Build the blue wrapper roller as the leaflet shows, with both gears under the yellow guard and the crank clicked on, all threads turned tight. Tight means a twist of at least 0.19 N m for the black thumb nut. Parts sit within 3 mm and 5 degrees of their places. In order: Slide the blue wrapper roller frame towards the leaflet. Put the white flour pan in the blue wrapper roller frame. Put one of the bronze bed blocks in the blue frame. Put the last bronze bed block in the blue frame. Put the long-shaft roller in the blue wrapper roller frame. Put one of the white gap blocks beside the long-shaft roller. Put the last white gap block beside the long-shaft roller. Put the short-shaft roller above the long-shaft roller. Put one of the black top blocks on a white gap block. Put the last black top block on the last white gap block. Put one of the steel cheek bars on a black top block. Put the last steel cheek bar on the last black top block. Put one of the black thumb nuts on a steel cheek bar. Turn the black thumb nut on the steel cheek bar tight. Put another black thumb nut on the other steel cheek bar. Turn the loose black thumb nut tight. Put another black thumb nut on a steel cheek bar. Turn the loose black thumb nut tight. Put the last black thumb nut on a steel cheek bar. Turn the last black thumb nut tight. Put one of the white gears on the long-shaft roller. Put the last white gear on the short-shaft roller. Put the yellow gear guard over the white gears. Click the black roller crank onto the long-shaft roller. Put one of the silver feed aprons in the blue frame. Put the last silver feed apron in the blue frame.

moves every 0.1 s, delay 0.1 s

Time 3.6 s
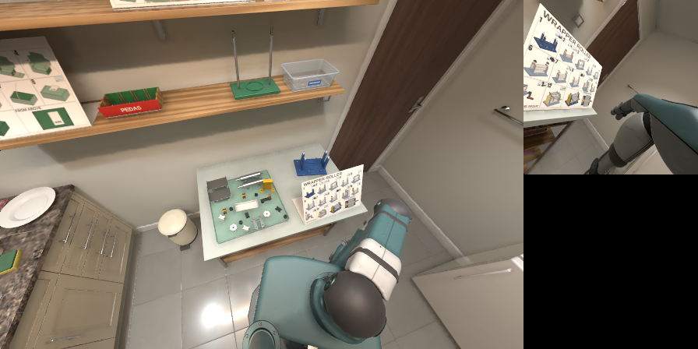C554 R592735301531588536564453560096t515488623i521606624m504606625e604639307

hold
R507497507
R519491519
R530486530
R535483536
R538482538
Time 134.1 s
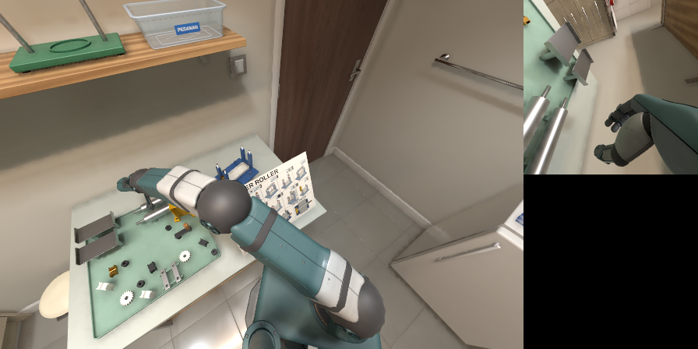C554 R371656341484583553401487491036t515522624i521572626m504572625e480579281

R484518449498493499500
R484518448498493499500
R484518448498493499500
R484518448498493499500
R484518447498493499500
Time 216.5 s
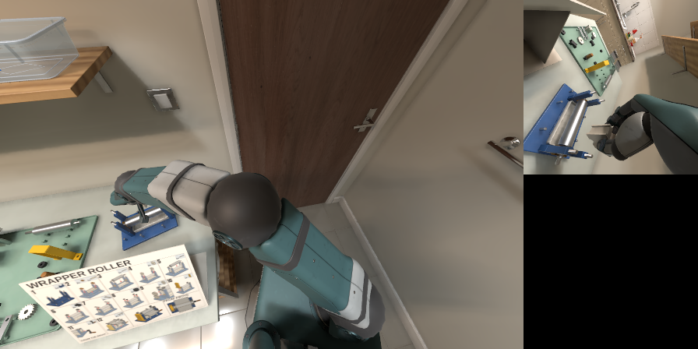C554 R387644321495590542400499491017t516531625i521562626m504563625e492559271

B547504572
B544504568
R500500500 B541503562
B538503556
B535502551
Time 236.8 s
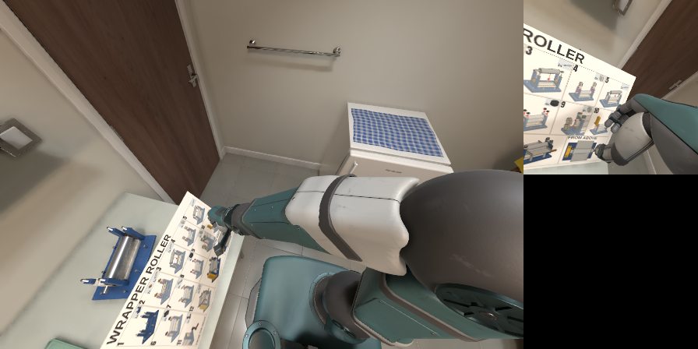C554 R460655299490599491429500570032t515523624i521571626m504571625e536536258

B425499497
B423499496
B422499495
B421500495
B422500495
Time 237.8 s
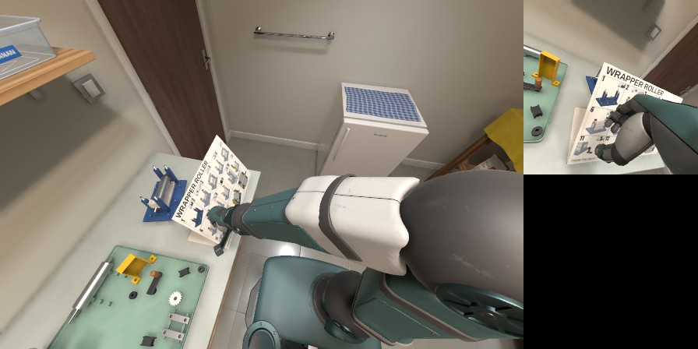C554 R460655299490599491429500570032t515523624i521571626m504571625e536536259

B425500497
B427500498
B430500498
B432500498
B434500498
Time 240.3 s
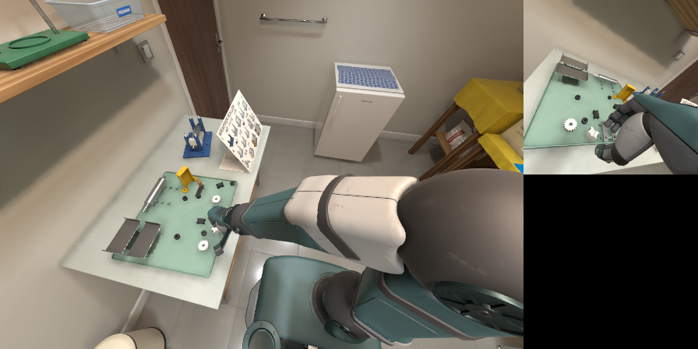C554 R460656300490599491429500570032t515523624i521571626m504571625e535536255

R483538517
R481543519500501500500
R481545520
R481545520500501500500
R483540518
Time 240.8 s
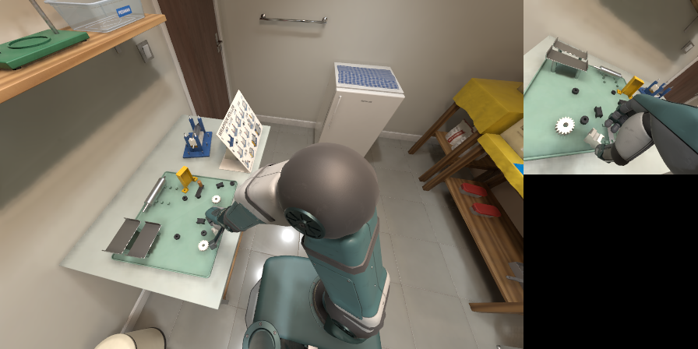C554 R451677309491599490430501571033t515523624i521571626m504571625e514545270

R487531514
R493517508501500501500
R498506503
hold
hold
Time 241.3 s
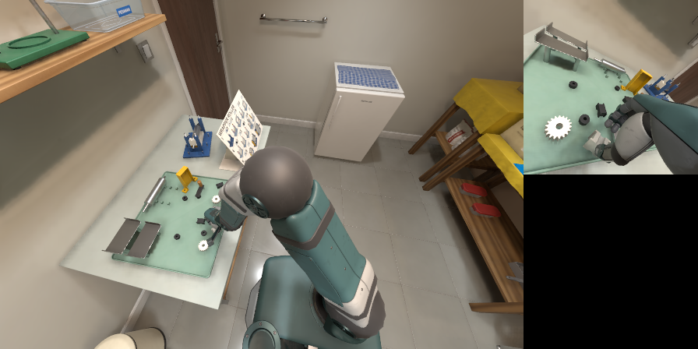C554 R446687313491599491430500572033t515523624i521571626m504571625e502555279

hold
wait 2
R500509500499501501500
R500517500499502501500
R500520500
R501516500
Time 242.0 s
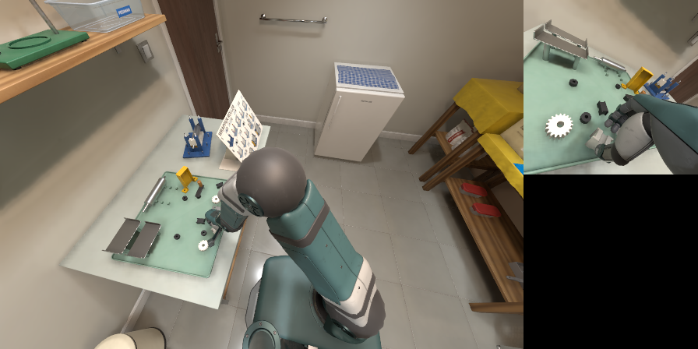C554 R446691313490599490431500573033t515523624i521571626m504571625e499557281

R501509500
hold
R500501500
hold
Rt500505500i500494500m500495500
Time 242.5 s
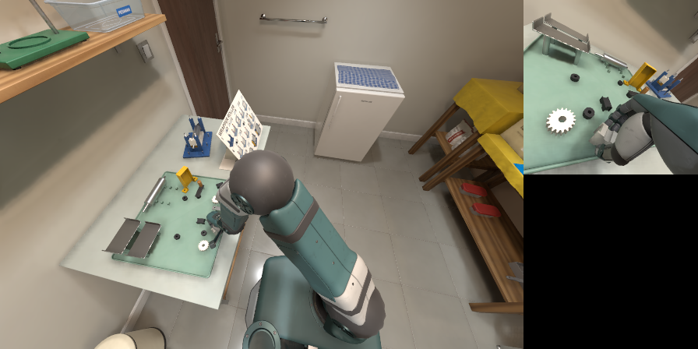C554 R446695313490599490432500573033t515523624i521571626m504571625e497560283

hold
Rt500505500i500494500m500495500
Rt500504500i500493499m500495500
Rt500504500i500493500m500495500
Rt500504500i500494500m500495500
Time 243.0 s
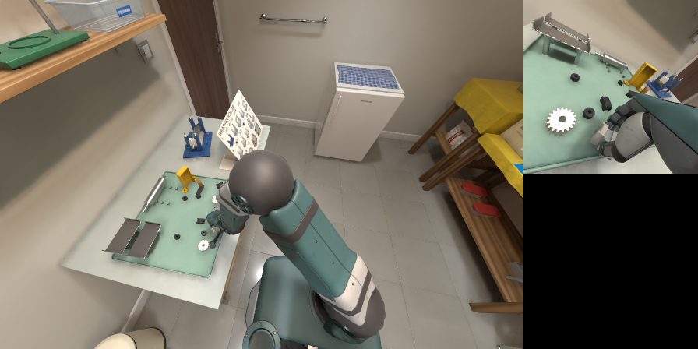C554 R446696313490599490432500573021t515529624i521564626m504565625e497560283

Rt500499500i500500499m500498500
Rt500504498i500497498m500499499
Rt501509498i499495498m500499499
Rt501510498
Rt501508498m500498499
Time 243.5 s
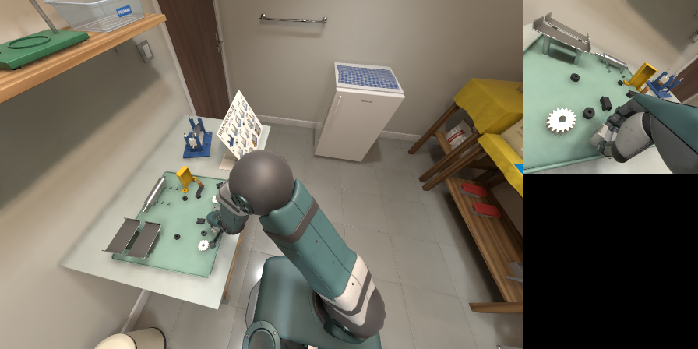C554 R446696313490599490432500573018t515529624i521561625m504562625e497560283

Ri500494498
hold
hold
R496485497500499500500
R490474493500497500500
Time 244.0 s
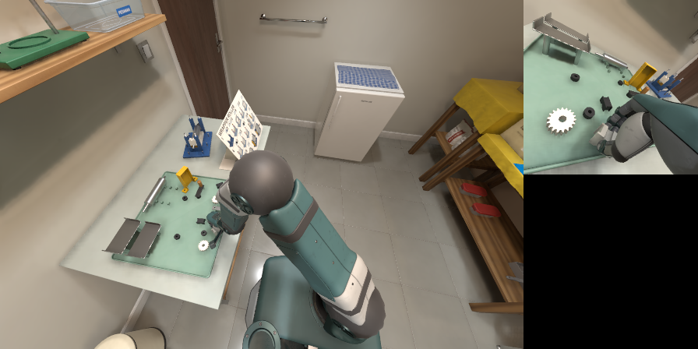C554 R446696313490599490432500573017t515529624i521561625m504562625e497560283

R476479482500493500500
R461492472500490500500
R453500467500488500500
R452501466500489500500
R455501467500490500500
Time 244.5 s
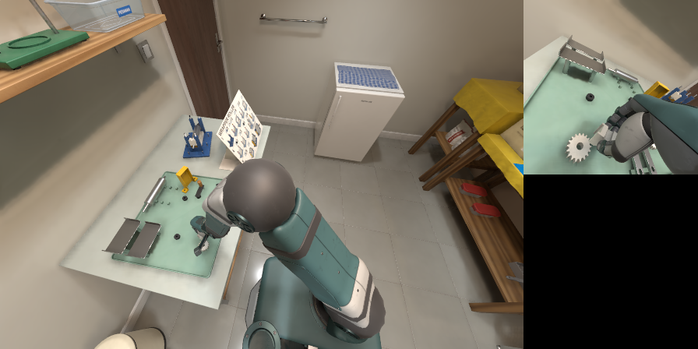C554 R432688303491599489422500563017t515529624i521561625m504562625e495558275

R458503469500491500500
R470508478500493500500
R485513487
R496515494
R499513497500500501500
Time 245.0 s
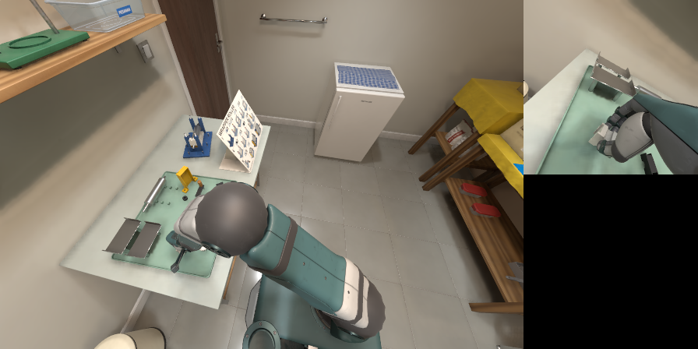C554 R415692291494599488414501552017t515529624i521561625m504562625e486564270

R499508499
R500503500
hold
hold
R500500499503495499500
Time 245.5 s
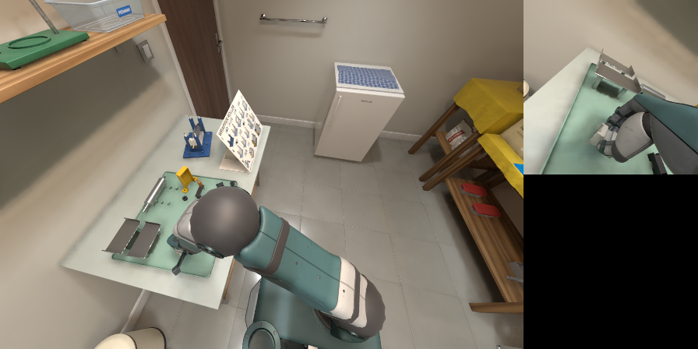C554 R415696291493599488414500552017t515529624i521561625m504562625e484566271

R499500499506491497500t500506499i500496499
R499500498508487496500
R499501498509485496500
R500501498510484496500t500505499m500499500
R500501498510484497500
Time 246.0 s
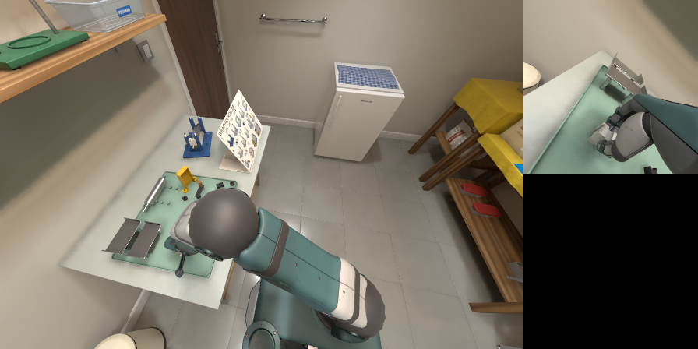C554 R414696290500600500406500534017t515529624i521561625m504562625e484566270

R500501497511484497500
R500501497511484498500
R501501497511485499500
R501501498511485499500
R501501498512485499500
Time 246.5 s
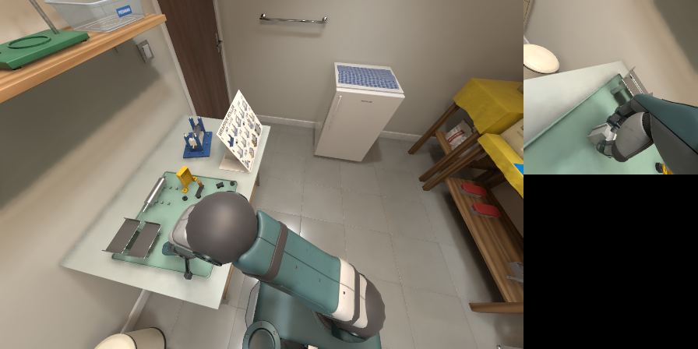C554 R414696290500598520400499506017t515529624i522561625m504562625e483566268

R501501498512485500500
R501501498512486501500
R502502498512486502500
R502502498511488502500
R502501498509491501500
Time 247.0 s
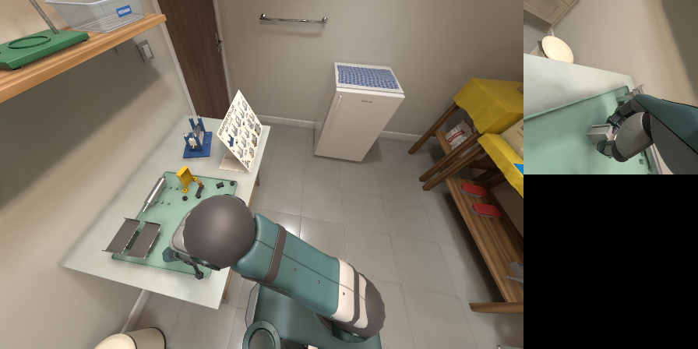C554 R415696290491591540402499480017t515529624i522562625m504562625e482567267

R501501499505495501500
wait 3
Rt500503500i500498500
Rt501500500i500499500m500499500
Rt500498500i500502500m500502500
Rt500496500i500504500m500505500
Rt500495500i500507500m500507500
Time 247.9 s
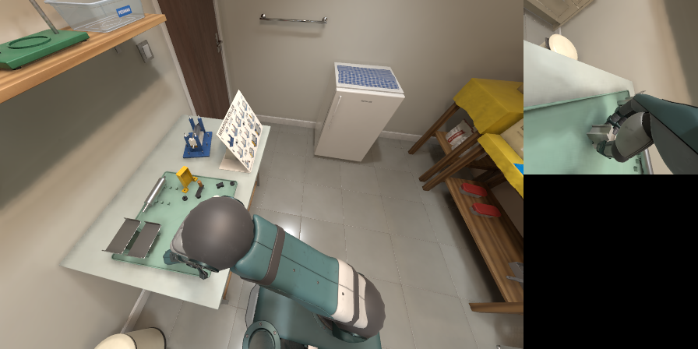C554 R415696290488588545403500474020t515528625i522563626m504563625e482567267

Rt500497500m500505500
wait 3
Rt501500500
hold
hold
R500487500t500498500i499502500m500502500
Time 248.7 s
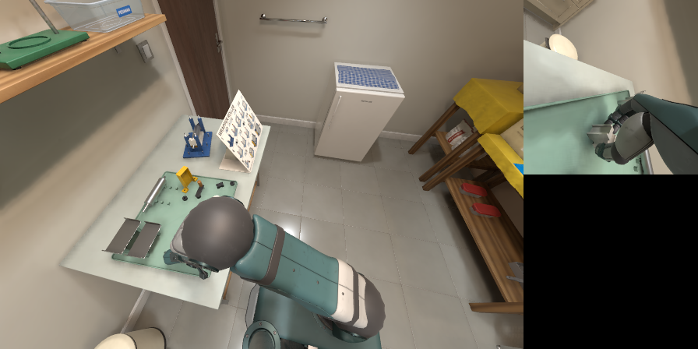C554 R415696290488588545403500474030t515524624i522569626m504569625e482567267

R501474502
R508470512501502500500
R515474523502503501500
R520483533504505501500
R522492538504505501500
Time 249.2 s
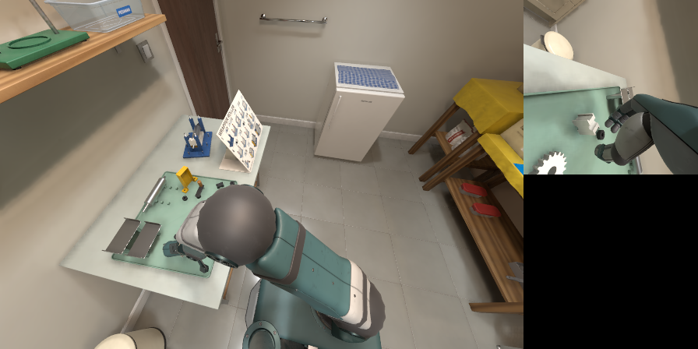C554 R419684296488587547403499477033t515523624i521571626m504571625e489559267

R521497535504505500500
R517498528503504500500
R510498517
R504499507501501500500
hold
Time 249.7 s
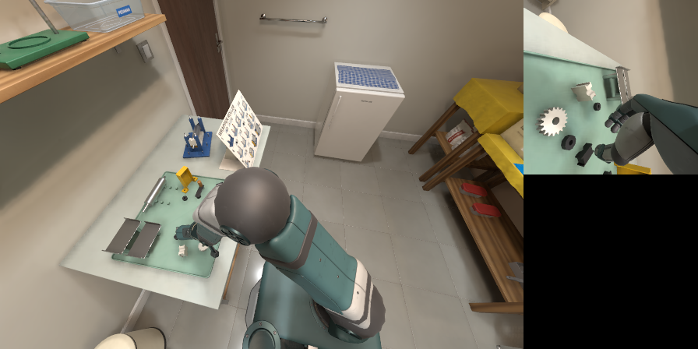C554 R426683309491585552401500484033t515523624i521571626m504571625e494557272

hold
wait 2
B500500496
B500500483
B500500465
R501500501 B500500448
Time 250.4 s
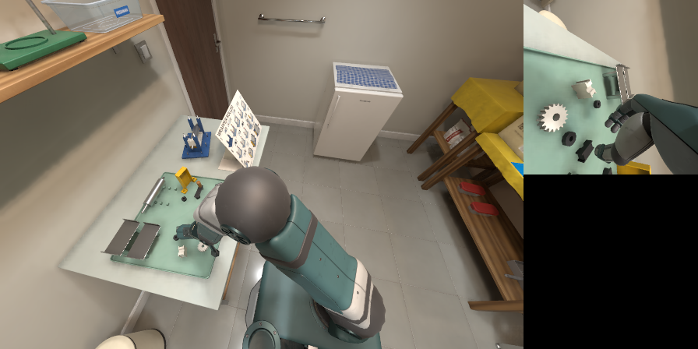C554 R427683310491585553401500484033t515523624i521571626m504571625e494557273

R501500501 B500500437
B500500433
B500500436
B500500444
B500500458
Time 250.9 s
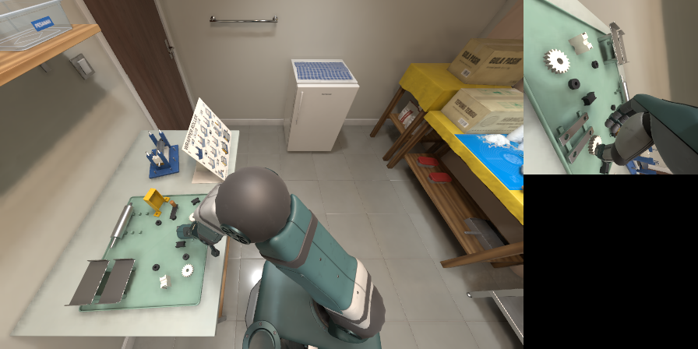C554 R427683310491585553401500484033t515523624i521571626m504571625e494557273

B500500476
B496500493
R499500499 B483500501
B467500501
B456500500
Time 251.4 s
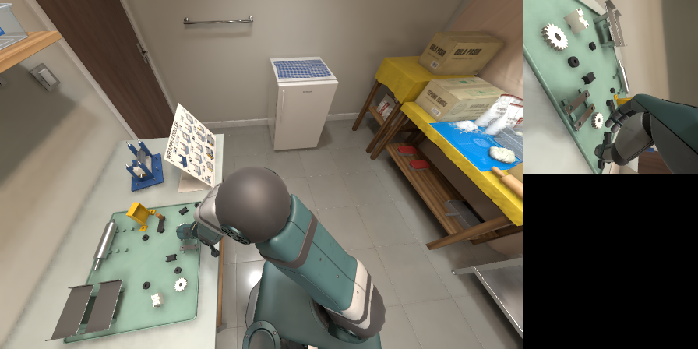C554 R426683309491585552401500484033t515523624i521571626m504571625e494557271

B454500500
B461500501
B474500500
B490500504
R501500502 B499500515
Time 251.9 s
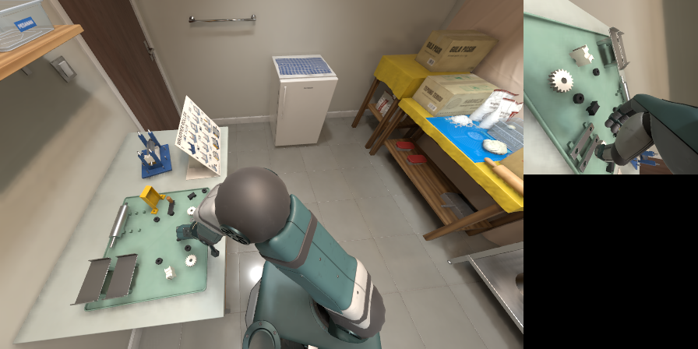C554 R427683310491584553401500484033t515523624i521571626m504571625e494557274

B502500533
R499499498 B501500551
B500500562
R500500499 B500500567
B500500564
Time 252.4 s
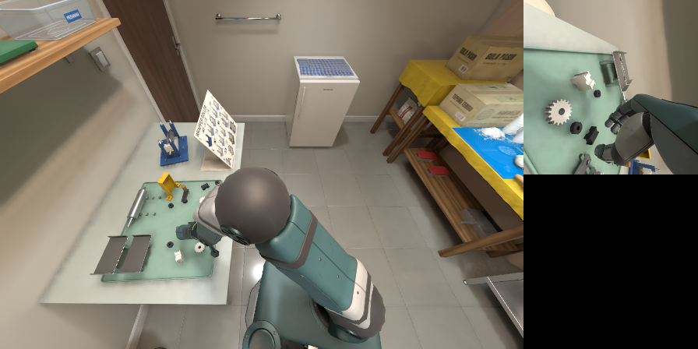C554 R426683309491585553401500484033t515523624i521571626m504571625e494557272

B500500555
B500500540
B500500522
R501500501
R501500502
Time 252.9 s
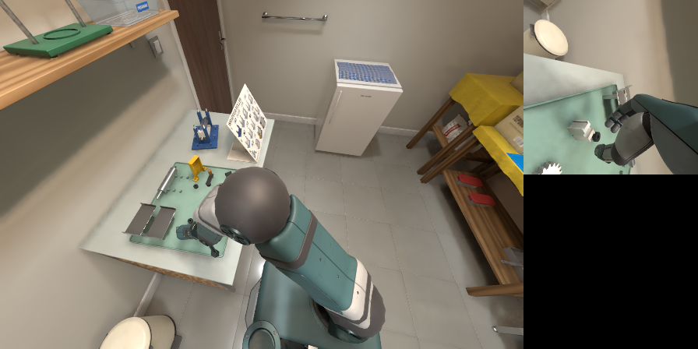C554 R426683309491585553401500484033t515523624i521571626m504571625e494557273

hold
hold
hold
R499509498
R499517496500499500500
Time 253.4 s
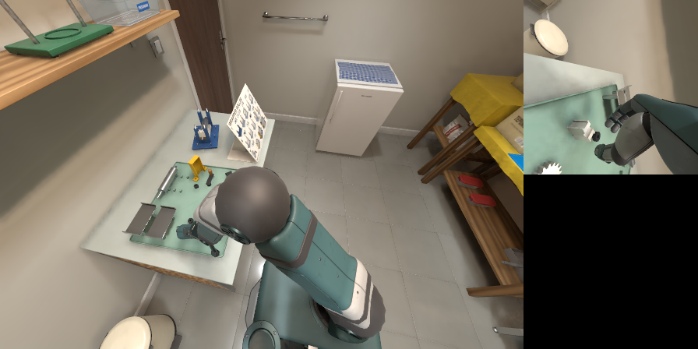C554 R427683310491585553401500484033t515523624i521571626m504571625e494557273

R499515497
hold
R500500499
hold
hold
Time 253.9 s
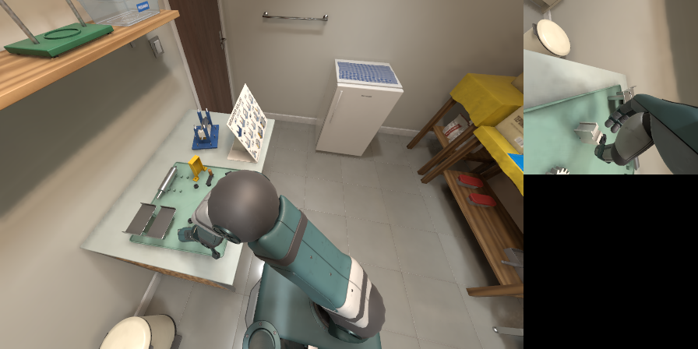C554 R426688308491585553401500483033t515523624i521571626m504571625e491561274

hold
hold
R500509499
R500518499501499500500
R500520499
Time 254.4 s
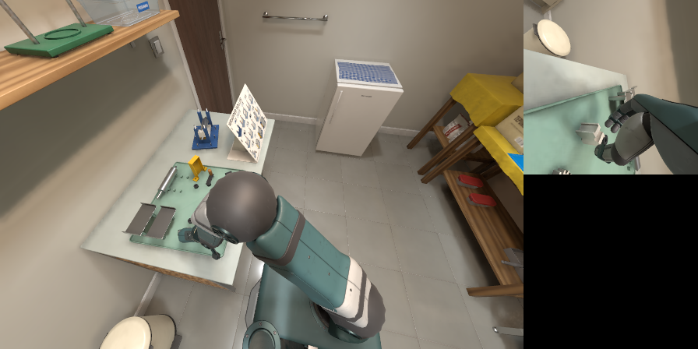C554 R426690308491585553401500483033t515523624i521571626m504571625e490561274

R500516500501499500500
R500509500
hold
hold
R500500499
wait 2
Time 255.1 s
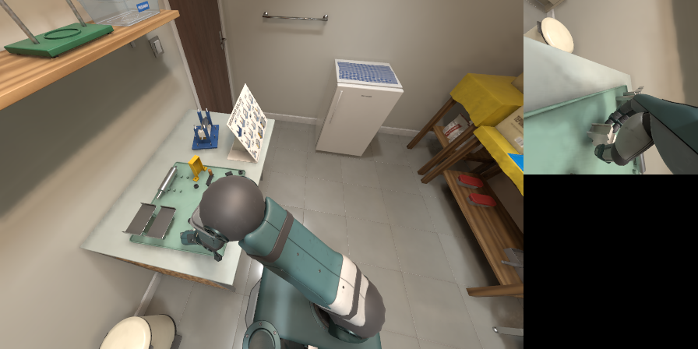C554 R426696308490584553402500482033t515523624i521571626m504571625e486567276

Rt500506500i500493500m500495500
hold
Ri500493500m500495500
Rt500505500i500493500m500495500
Rt500504500i500493500m500495500
Rt500504500i500497499m500495500
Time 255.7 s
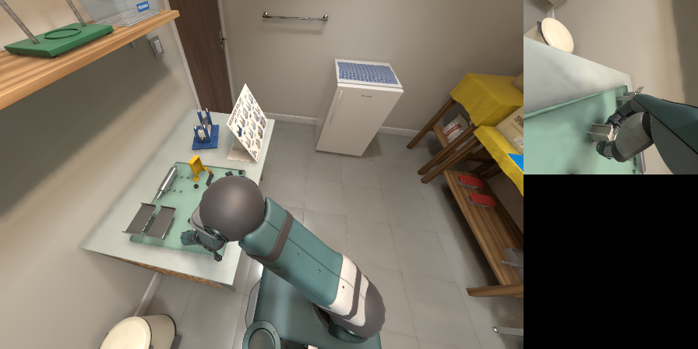C554 R426696308490584553402500482021t515529624i521564626m504565625e486567276

Rt500501500i500496499m500499500
Rt500506498i500494498m500499499
Rt501510497i500492498m500498499
hold
hold
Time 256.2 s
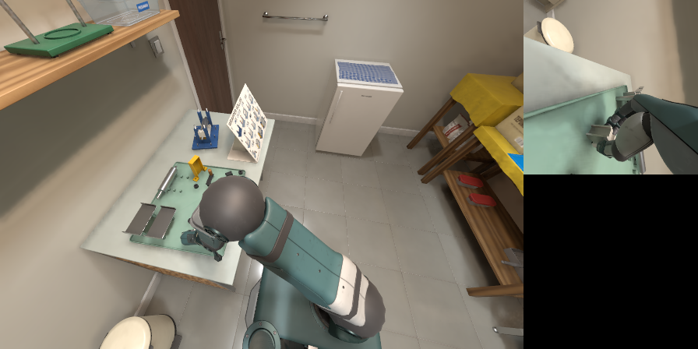C554 R426696308490584553402500482017t515529625i521561626m504563625e486567276

Rm501497499
hold
hold
R501485500
R504470500
R513459501500501500500
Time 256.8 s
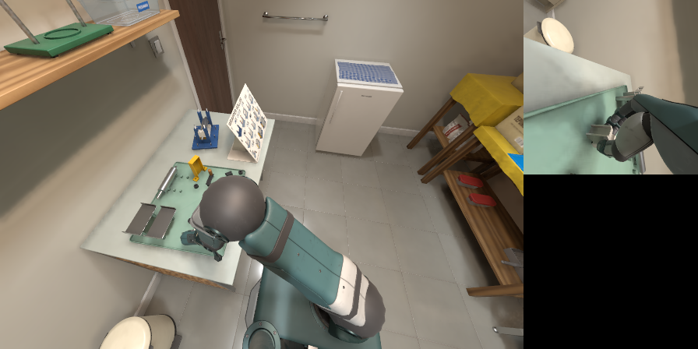C554 R426694308490584553402500482017t515530624i521561626m505563626e487565275

R521456502500503500500
R526454503500503500500
R528454503500503499500
R528454503500504499500
R528455503499504500500
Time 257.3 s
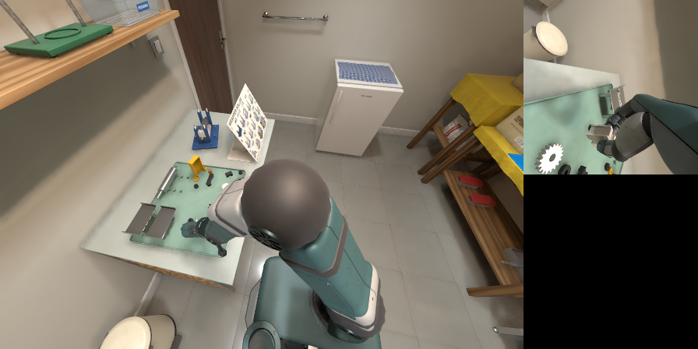C554 R436671309492584554401500485017t515530624i521561626m505563626e506548268

R528455503500504500500
R527456504500504499500
R524461504500504499500
R519469503
R512482503500502499500
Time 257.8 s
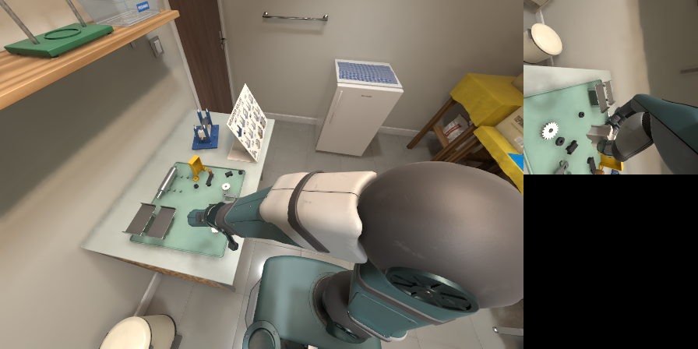C554 R449649310496584554400500492017t515530624i521561626m505563626e530537256

hold
hold
hold
hold
hold
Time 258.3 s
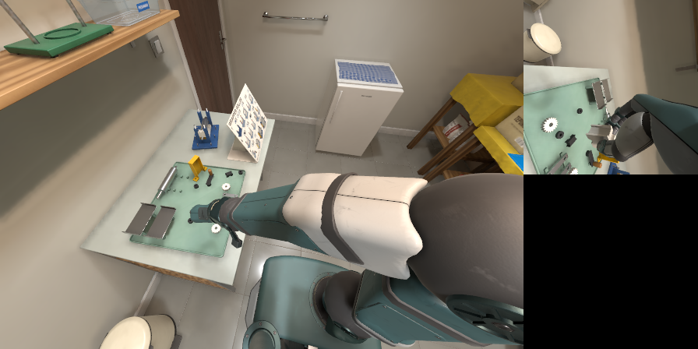C554 R453644310497584554400501494017t515530624i521561626m505563626e536536254

Rt502509498
hold
hold
B501500500
B504500501
